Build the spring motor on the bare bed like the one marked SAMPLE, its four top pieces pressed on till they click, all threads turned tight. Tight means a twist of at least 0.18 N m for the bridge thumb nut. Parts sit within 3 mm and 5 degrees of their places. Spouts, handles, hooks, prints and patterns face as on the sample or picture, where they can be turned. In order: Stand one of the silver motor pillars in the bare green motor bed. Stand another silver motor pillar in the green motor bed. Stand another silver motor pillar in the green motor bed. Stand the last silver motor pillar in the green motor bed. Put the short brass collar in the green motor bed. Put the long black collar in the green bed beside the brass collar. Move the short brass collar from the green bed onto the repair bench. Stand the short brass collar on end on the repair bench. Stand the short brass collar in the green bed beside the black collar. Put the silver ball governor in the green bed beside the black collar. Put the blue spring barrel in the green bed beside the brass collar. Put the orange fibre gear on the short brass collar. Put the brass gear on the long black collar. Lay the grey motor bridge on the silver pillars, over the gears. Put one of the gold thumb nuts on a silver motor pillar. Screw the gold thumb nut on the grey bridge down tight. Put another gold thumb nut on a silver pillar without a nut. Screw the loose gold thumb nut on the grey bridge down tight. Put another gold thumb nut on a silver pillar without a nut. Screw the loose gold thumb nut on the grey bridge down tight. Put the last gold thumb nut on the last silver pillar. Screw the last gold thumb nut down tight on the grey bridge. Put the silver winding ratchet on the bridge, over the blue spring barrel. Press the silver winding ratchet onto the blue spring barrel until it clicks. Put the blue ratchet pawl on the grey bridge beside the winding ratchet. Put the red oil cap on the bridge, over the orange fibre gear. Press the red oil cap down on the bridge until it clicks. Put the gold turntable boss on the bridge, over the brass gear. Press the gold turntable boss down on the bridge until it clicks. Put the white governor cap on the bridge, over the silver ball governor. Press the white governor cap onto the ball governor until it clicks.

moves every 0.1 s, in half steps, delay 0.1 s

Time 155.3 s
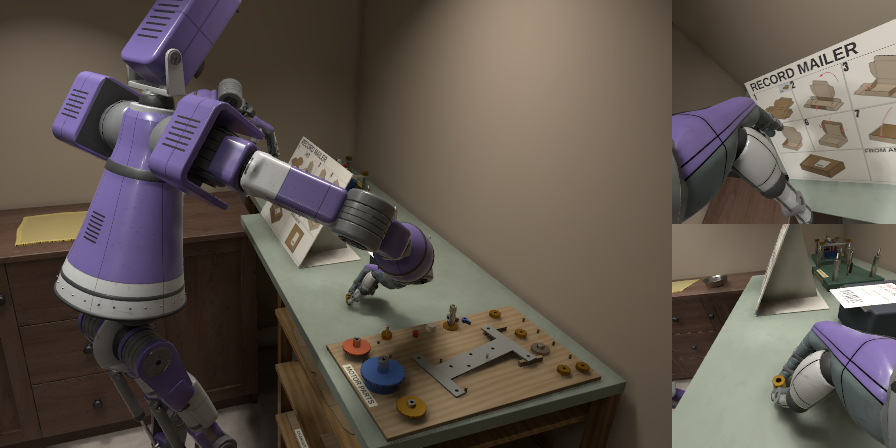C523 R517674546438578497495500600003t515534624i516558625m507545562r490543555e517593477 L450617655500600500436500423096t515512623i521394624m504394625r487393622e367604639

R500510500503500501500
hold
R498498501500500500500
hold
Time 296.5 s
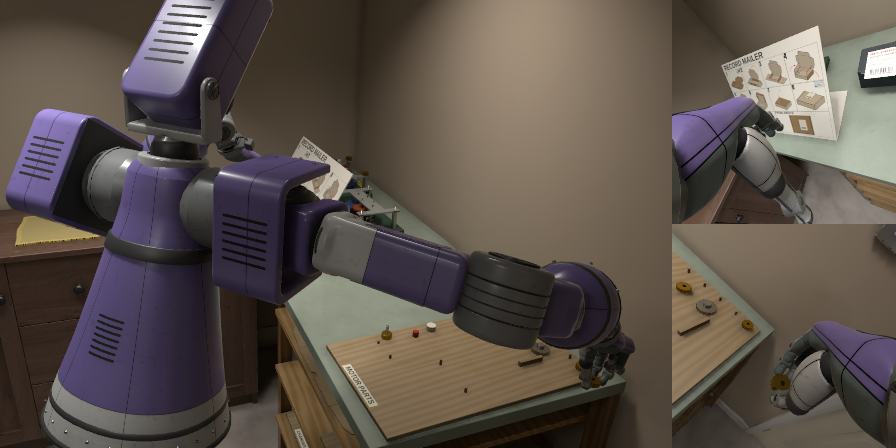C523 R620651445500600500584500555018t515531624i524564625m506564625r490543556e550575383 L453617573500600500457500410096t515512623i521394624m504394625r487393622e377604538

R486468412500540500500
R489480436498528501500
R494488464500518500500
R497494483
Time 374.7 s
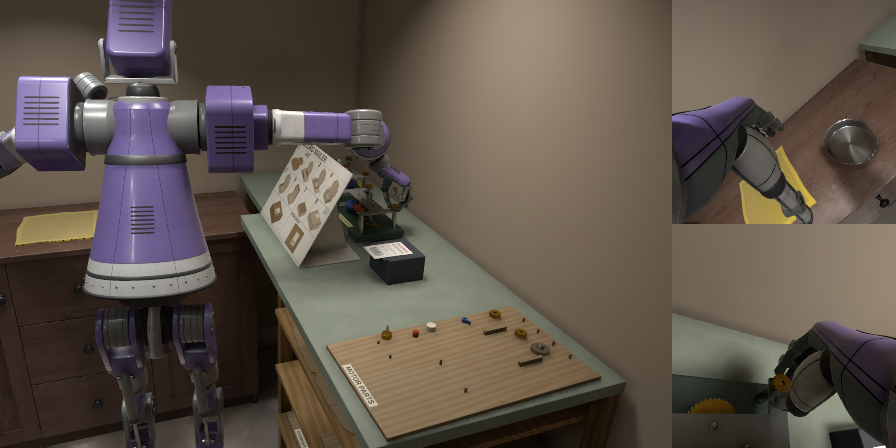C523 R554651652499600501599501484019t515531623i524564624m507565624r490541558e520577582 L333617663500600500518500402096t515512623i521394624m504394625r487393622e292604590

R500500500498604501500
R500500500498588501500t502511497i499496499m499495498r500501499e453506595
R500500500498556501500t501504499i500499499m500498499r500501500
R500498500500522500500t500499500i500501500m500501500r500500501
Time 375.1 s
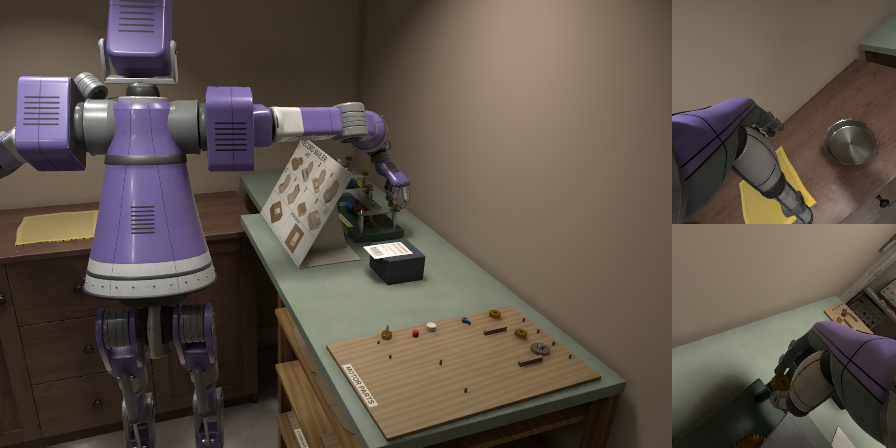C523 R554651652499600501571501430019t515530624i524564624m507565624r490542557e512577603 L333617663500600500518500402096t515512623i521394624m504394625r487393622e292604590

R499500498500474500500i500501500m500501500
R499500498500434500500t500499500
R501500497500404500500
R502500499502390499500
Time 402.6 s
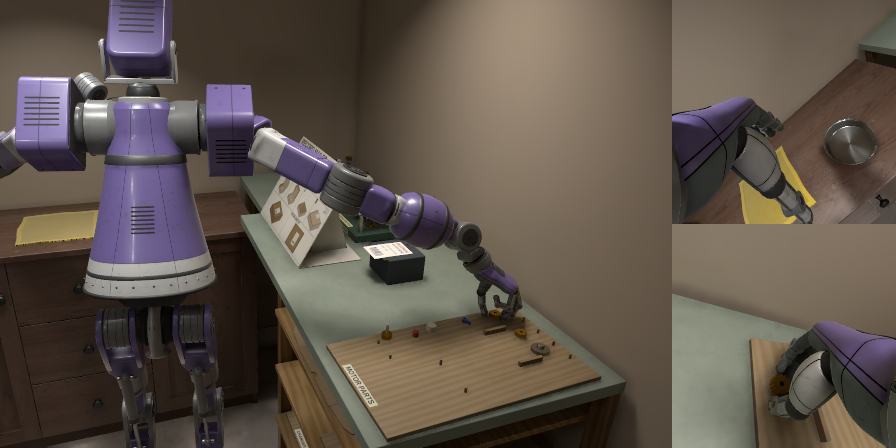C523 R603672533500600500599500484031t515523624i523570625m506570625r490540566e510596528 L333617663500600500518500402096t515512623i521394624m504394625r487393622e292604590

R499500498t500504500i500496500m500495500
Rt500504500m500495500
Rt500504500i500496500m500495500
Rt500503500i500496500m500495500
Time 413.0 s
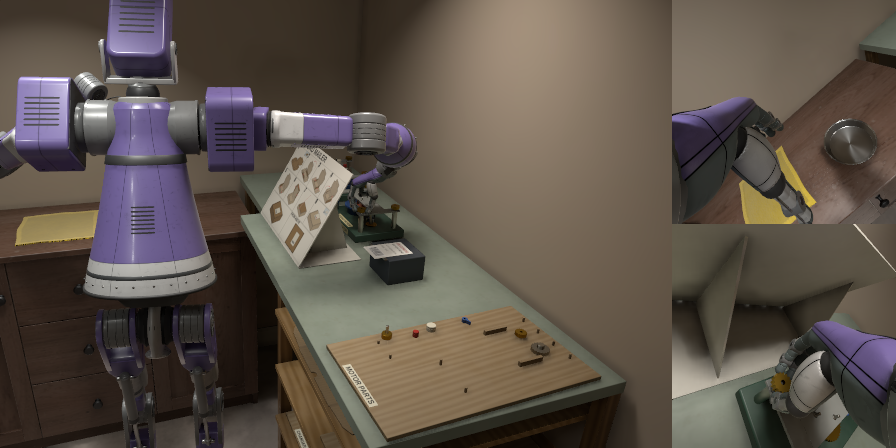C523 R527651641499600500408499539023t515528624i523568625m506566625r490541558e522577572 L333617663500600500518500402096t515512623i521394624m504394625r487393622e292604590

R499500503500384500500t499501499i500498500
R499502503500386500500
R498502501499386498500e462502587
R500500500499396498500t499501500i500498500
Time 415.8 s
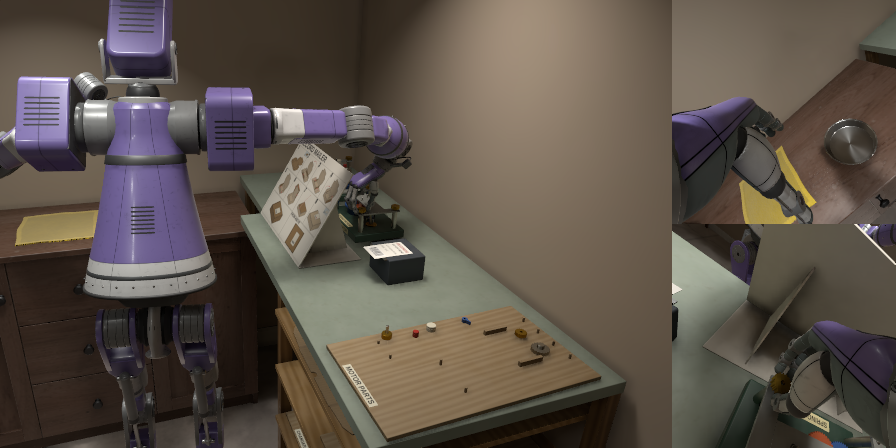C523 R527651642498600501408499460024t514527624i524568626m506566624r490541559e516578595 L333617663500600500518500402096t515512623i521394624m504394625r487393622e292604590

R499502498499412498500t501502501i499496500m501499501r500500506
R500500500499444498500t501502500i499498499m501500500
R502500499500474500500t501508498i499495499m500497499r500500502
Rt502513496i499493498m500494498r500500497
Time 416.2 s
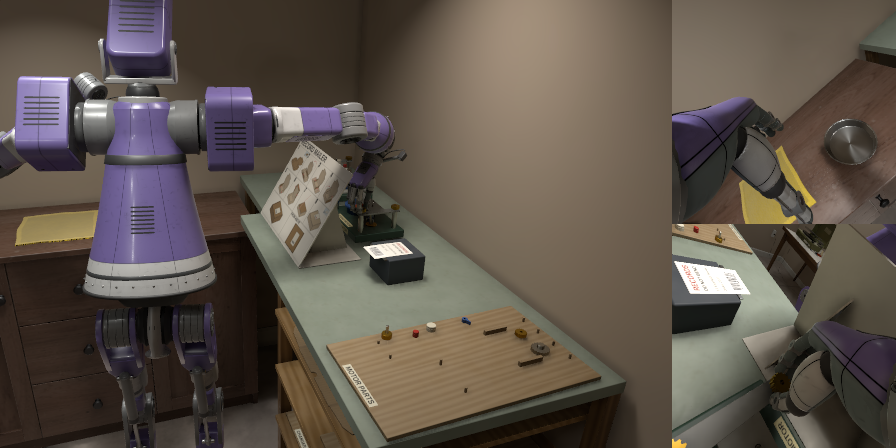C523 R527651642499600500441499419023t515529624i524567625m507566625r490540566e512578604 L333617663500600500518500402096t515512623i521394624m504394625r487393622e292604590

R500502500t501510498i499494499m500495499r500500497
Rt501509498i499494499r500500497
Rr500500497
R500500500502506499500t501510497i499493498m500495498
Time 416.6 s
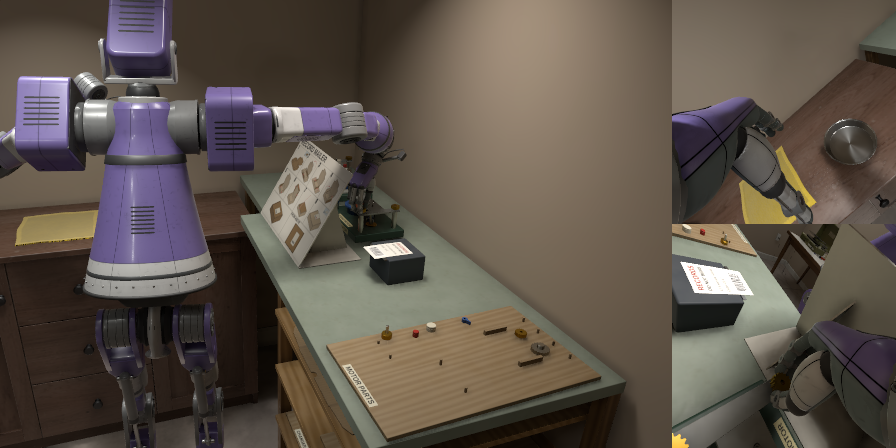C523 R527651642498600500442499418019t515531624i524566625m506565625r490540562e512578604 L333617663500600500518500402096t515512623i521394624m504394625r487393622e292604590

R500502500499536498500t501512497i499492498m500494498r500500497
R502502499499570498500r500501497
R502500499500596500500e521496461
R502500499502608499500t503514496i499491498m499494498r500501498
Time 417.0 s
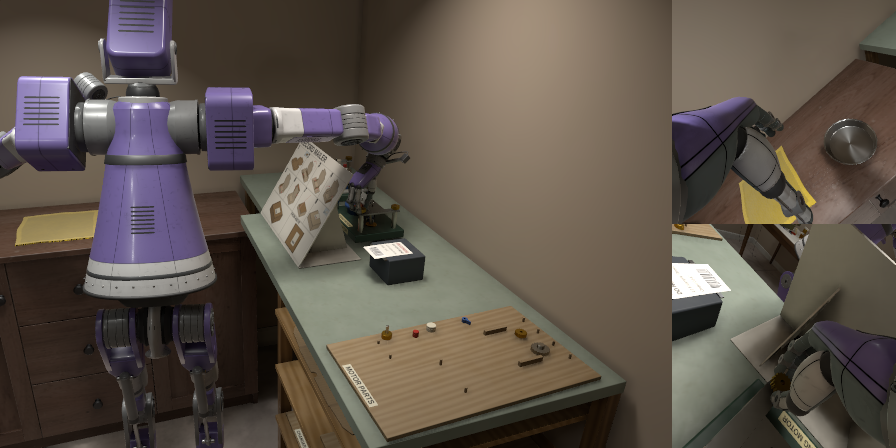C523 R527651642499600499419499441018t514531624i524565625m507564625r490541558e513579602 L333617663500600500518500402096t515512623i521394624m504394625r487393622e292604590

R502500499502612499500t503515496r500501498
R502500499500614500500t503514496
R501500497500616500500t503512497i498493498m500496499r499501499
R499500498500614500500t503509497i498494498m500497499e522500372
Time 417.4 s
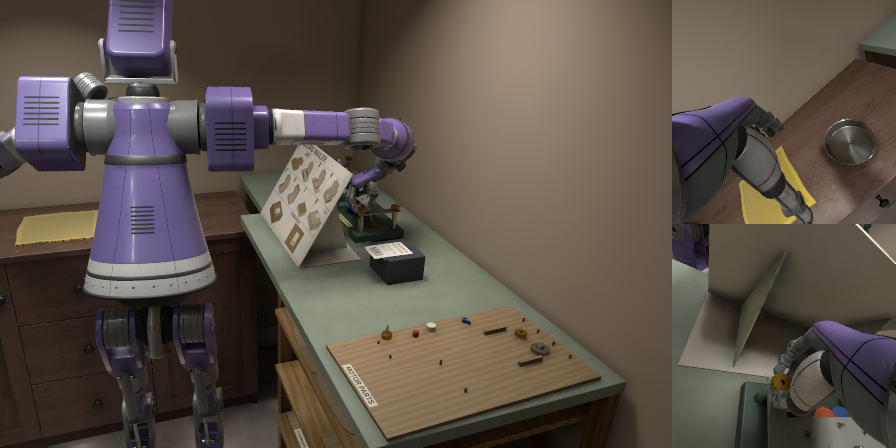C523 R528651642500600499401500517018t514531624i525565626m506563624r490542556e519577586 L333617663500600500518500402096t515512623i521394624m504394625r487393622e292604590

R499500498503604501500t503507498i498495498m500498499r500501500
R499500498503586501500t502505499i499496499
R500500500503556501500t501502500i500499500m500499500
R500500500502520499500t500501500i501500500m500501500r500499500
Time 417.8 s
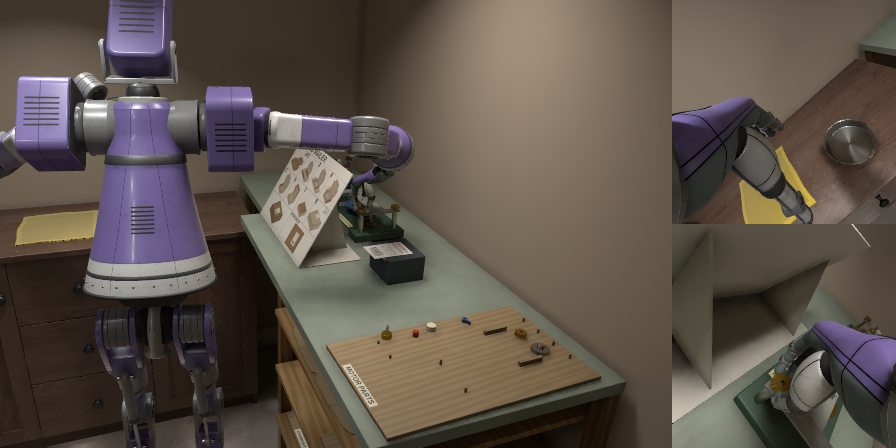C523 R527651641500600499430500571019t514530624i524565625m506564625r490543556e523577563 L333617663500600500518500402096t515512623i521394624m504394625r487393622e292604590

R500500500500474500500t500499500i500501500
R500502500500434500500t500499500i500502500m500502500
R501502502500404500500t500498500i500502500m500502500
R499500503500390500500i500502500m500502500
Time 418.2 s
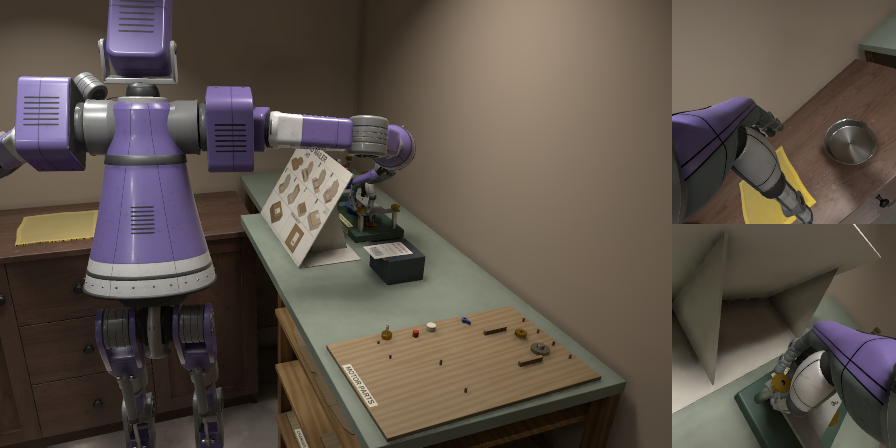C523 R528652641500600500417500556023t514528624i524567626m506566625r490542556e523577566 L333617663500600500518500402096t515512623i521394624m504394625r487393622e292604590

R499500503500388500500
R498500501499386498500t501499500r500499504
R498500501499384498500t501499500r500499505
R498500501499384498500r500500507
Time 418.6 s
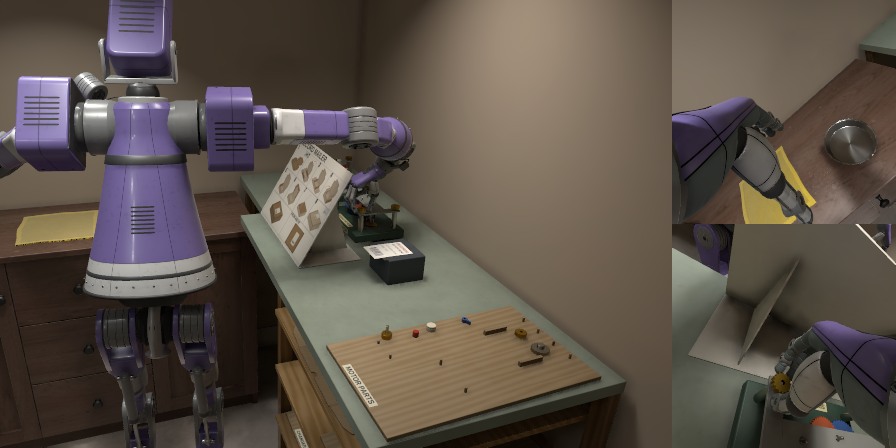C523 R527651642500600501402500480025t514527624i524568626m506568625r490541558e518577589 L333617663500600500518500402096t515512623i521394624m504394625r487393622e292604590

R498502501497396499500t501499500m501500500r500499506e469498564
R498502501499410498500t501503500i499496500m501498500r500499505
R501500502499444498500t501502500i499498500m501500500
R500500500499480498500t501508498i499496499m500497499r500500499
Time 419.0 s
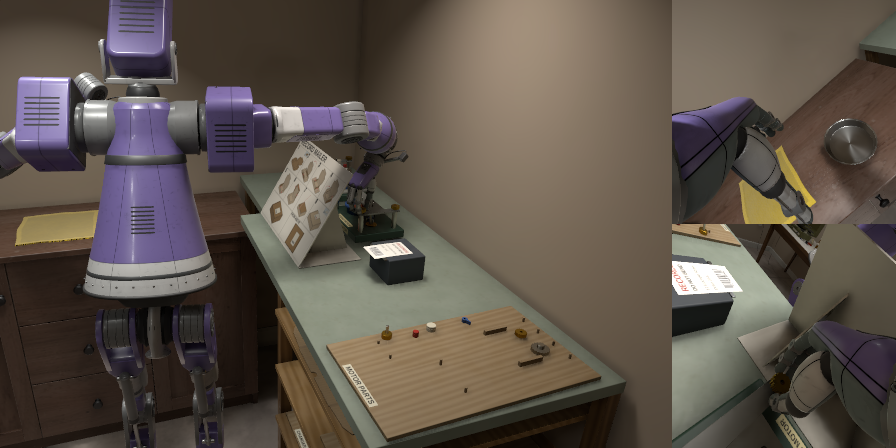C523 R527651642499600501437500422024t515528624i524567626m507567625r490540565e512577602 L333617663500600500518500402096t515512623i521394624m504394625r487393622e292604590

R502500499499530498500t500499500i500498499m500500501r500500501
R502502499500570500500t500504499i500496499m500498500r500501500
R502500499500596500500t501508498i499494499m500497499r500500497
R502500499500608500500t501509498i499494499m499496498r500500497
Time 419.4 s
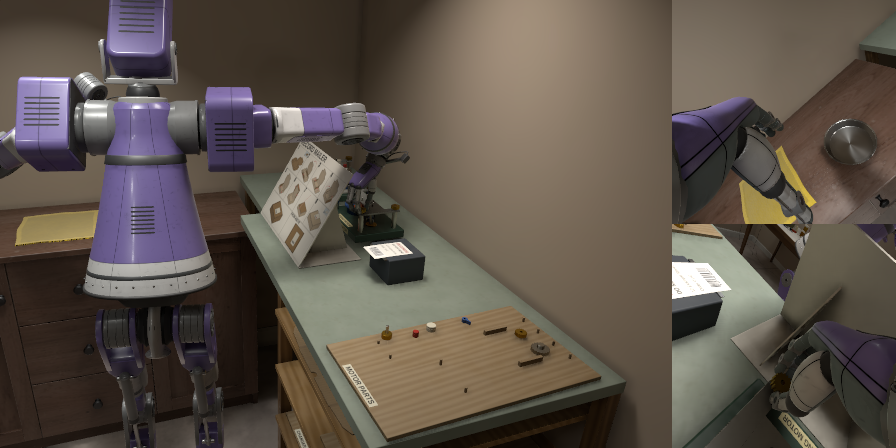C523 R527651642500600500419500442021t515529624i524566625m507566625r490541565e513578601 L333617663500600500518500402096t515512623i521394624m504394625r487393622e292604590

R502500499500612500500t502510498i499494499m499496499r500500497
R501500497500616500500t503511497i499493498m500496499r500500497
R501498497501616502500t503513497i499492498
R501498497503612501500t503514496i499491497m500496498r500500497e523500373
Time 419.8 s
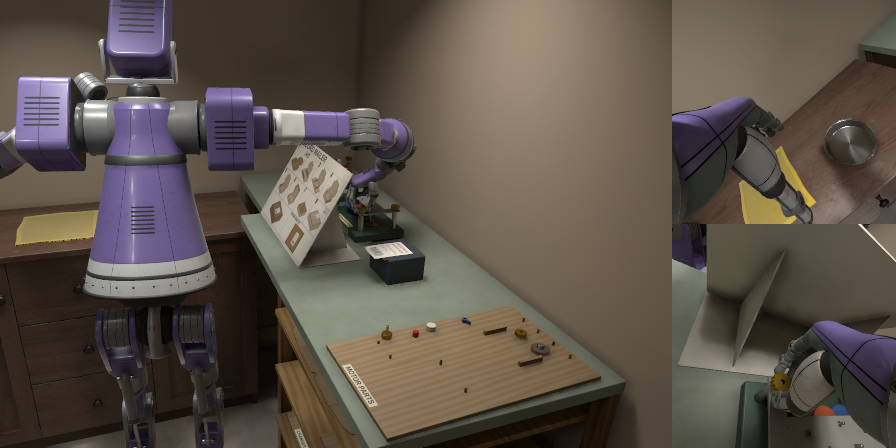C523 R528652642501600499400501507018t514531624i524565625m506564624r490541562e520577585 L333617663500600500518500402096t515512623i521394624m504394625r487393622e292604590

R499498498503604501500r500501497
R496500498503586501500t503511497i499492498m500495498r500500498
R497498499503558501500t501504499i499498500m500499500r500500501
R498498501503520501500t500499500i500501500m500501500
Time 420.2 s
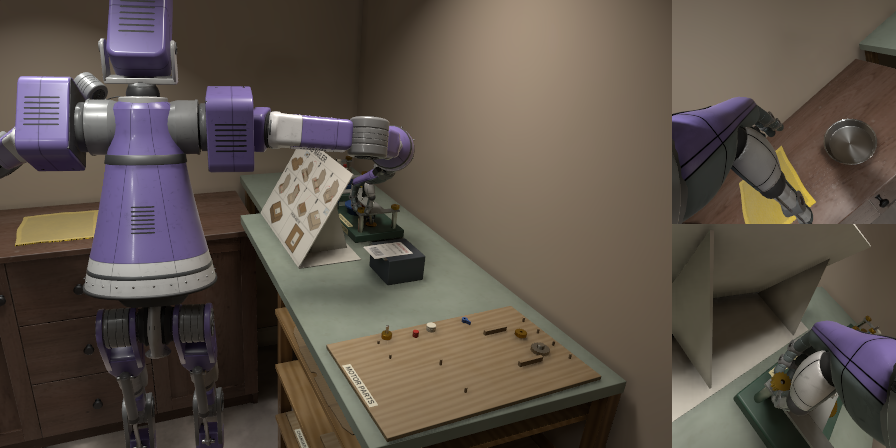C523 R528652641500600499430500571017t513532624i524565625m506564624r490541558e523577563 L333617663500600500518500402096t515512623i521394624m504394625r487393622e292604590

R498500501500472500500t501499500i500502500m500502500
R498500501500434500500t501498500i500502500m500502500
R499500503500406500500i500502500m500502500
R499500503500392500500
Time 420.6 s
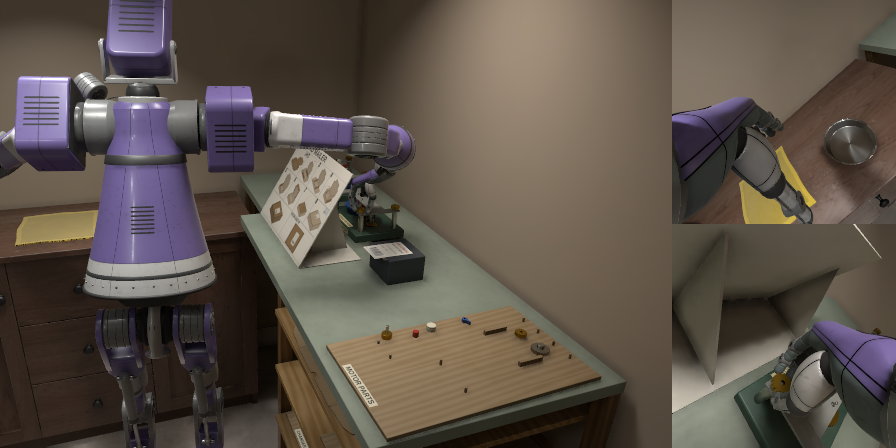C523 R527651641500600500417500556023t514529624i524567626m506566625r490541560e523577566 L333617663500600500518500402096t515512623i521394624m504394625r487393622e292604590

R499500503499386498500
R498500501499382498500m500499500
R498502501499384498500r500500501
R498502501497384499500t500499500m500500501r500499504
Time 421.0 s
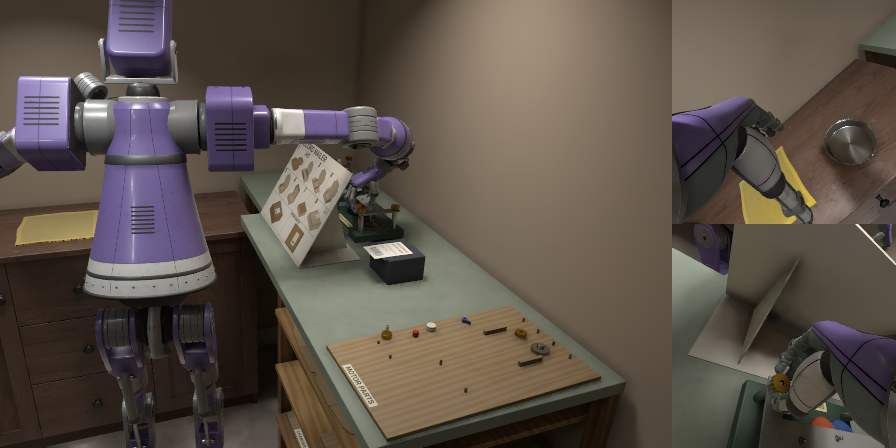C523 R527651642500600501402500481024t514528624i524568626m506567624r490541560e518577589 L333617663500600500518500402096t515512623i521394624m504394625r487393622e292604590

R500502500497392499500e468498567
R500500500499408498500t501499501i499497500m500499501r500500505
R500498500499442498500t501502500i499498500m500499500
R500500500499480498500t501508498i499495499m500496498r500501500
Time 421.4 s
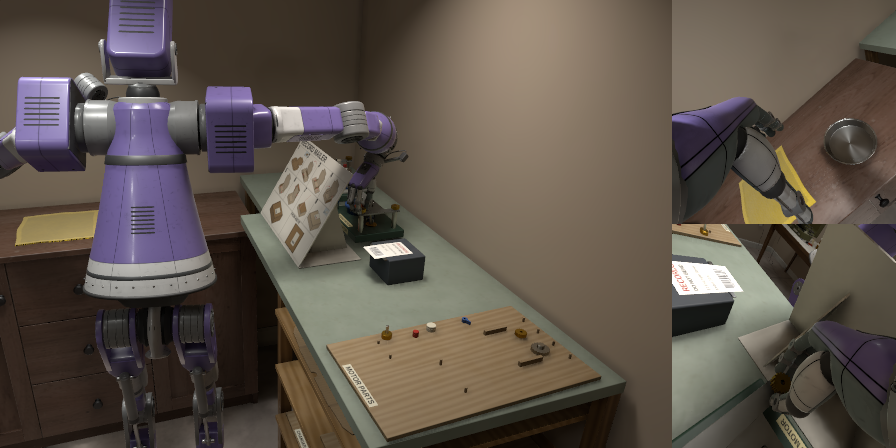C523 R527651642500600501437500422025t514527624i524567626m506566626r490540565e512577603 L333617663500600500518500402096t515512623i521394624m504394625r487393622e292604590

R502502499499530498500t500502500i500498500m500499500r500500501
R502502499500570500500t501506499i500496499m500496499r500500499
R502500499500596500500t502511497i499493498m500494498r500500497
R502500499500610500500t503516495i499492497m500492497r500500497
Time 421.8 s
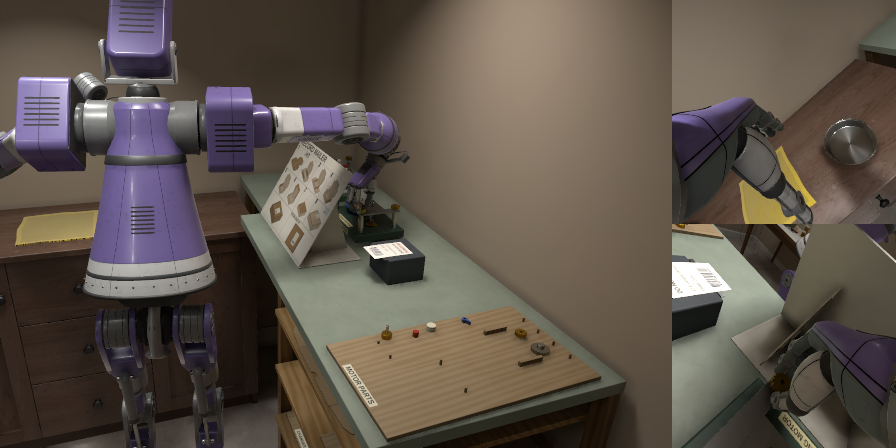C523 R527651642500600500425500434020t514529624i524566626m506565625r490540565e513578601 L333617663500600500518500402096t515512623i521394624m504394625r487393622e292604590

R502500496500614500500i499492498r500500497
R502498496501618502500i499492498r500500497
R501498497501616502500t503515496
R500498496501614502500r500501497e523502373
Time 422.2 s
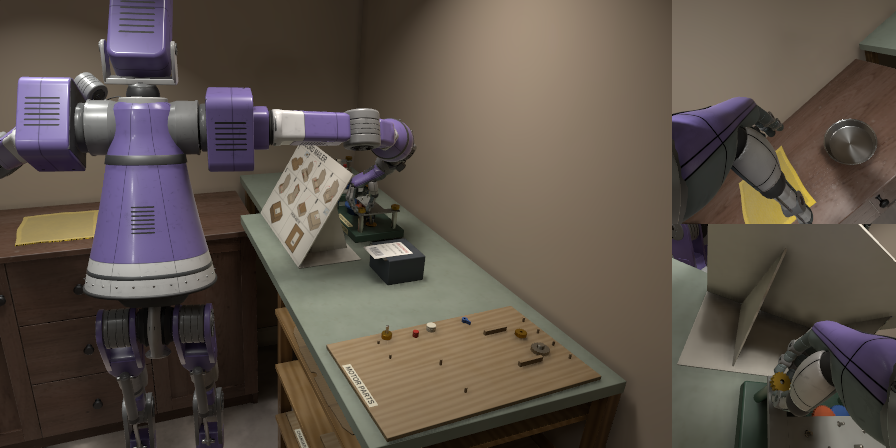C523 R528652642500600500401500517017t514531624i524565625m507563625r490541561e520577585 L333617663500600500518500402096t515512623i521394624m504394625r487393622e292604590

R498498497501604502500r500501497
R496498498503590501500t503511497i499494498m499495498r500500498
R497498499503556501500t501504499i500498499m500498499r500499501
R497498499503520501500t501500500i500501500m500501500r500499502
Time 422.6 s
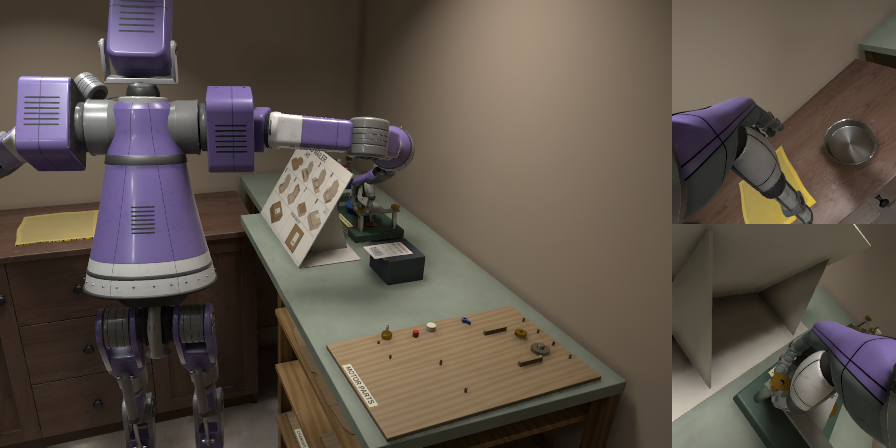C523 R528652641500600500434500575018t513531624i524565625m506564625r490541558e523577563 L333617663500600500518500402096t515512623i521394624m504394625r487393622e292604590

R498498501500474500500t501499500i500502500
R498500501500434500500t501499500i500502500m500502500
R501500502500404500500t501499500i500502500
R501500502500394500500i500501500
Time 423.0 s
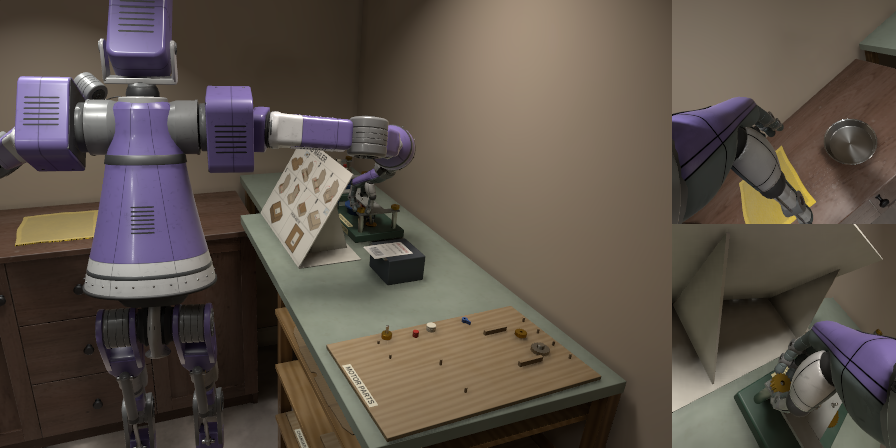C523 R527651641500600500417500556022t514529624i524567625m506566625r490540560e522577566 L333617663500600500518500402096t515512623i521394624m504394625r487393622e292604590

R498500501499386498500m500501500
R498502501499384498500
R499502503497384499500t500500499
R499502503497388499500t500499500r500500501
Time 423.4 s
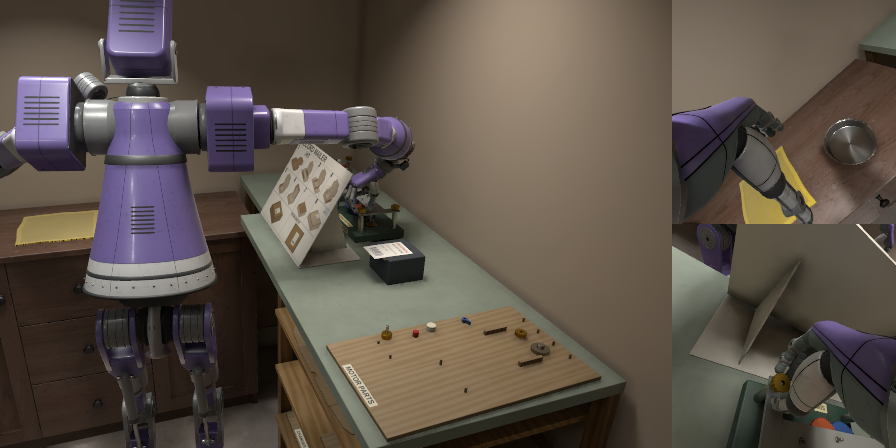C523 R527651642500600501402500479024t514528624i524568625m506567625r490540560e518577589 L333617663500600500518500402096t515512623i521394624m504394625r487393622e292604590

R498500501499398498500r500500503e472494562
R500500500499410498500t501501500i499498500m500498500r500500506
R500500500499442498500t501501500i499500500m500499500
R500502500499474498500t501506498i499497499m500497499r500500502
